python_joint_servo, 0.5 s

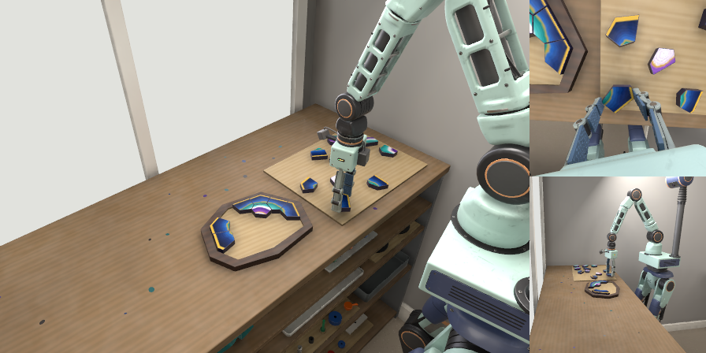R joints 9 28 -2 131 3 22 -21, 379 -68 53, -1 0 -100, 12 -99 -1, 66. Torso joints 432. Base. Camera 41 708 754, 49 -63 -61, -79 -61 -1
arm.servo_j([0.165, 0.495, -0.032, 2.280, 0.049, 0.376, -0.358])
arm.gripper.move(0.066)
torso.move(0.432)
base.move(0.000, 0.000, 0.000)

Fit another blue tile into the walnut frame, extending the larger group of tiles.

arm.servo_j([-0.259, 0.513, -0.199, 2.133, 0.200, 0.526, 0.380])
arm.gripper.move(0.060)
